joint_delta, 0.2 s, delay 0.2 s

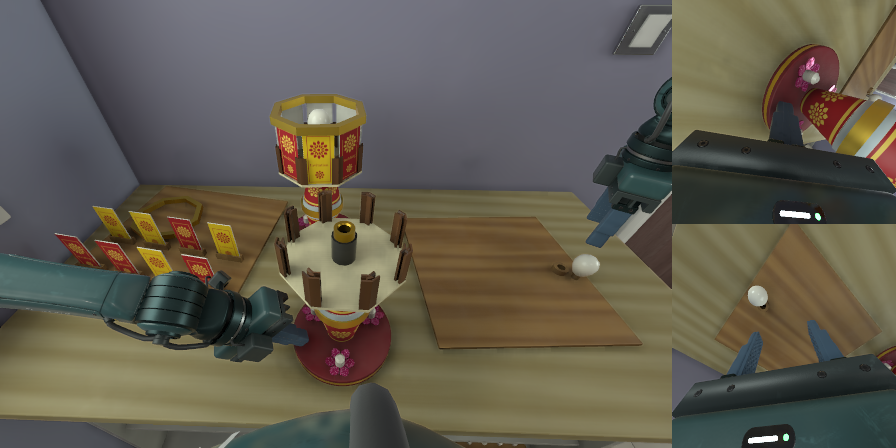R joints 118 54 -124 80 -72 83 -41, 513 -385 165, -1 0 -100, -88 48 1, 64. L joints 86 60 -118 137 -134 33 -62, 333 94 35, 27 -58 -77, 31 -70 64, 0. Torso joints 347. Base. Head 6 41. Camera 113 9 482, 75 8 -66, 11 -99 0

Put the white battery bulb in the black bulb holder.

R400500514389485446199500 B500500500 E500500
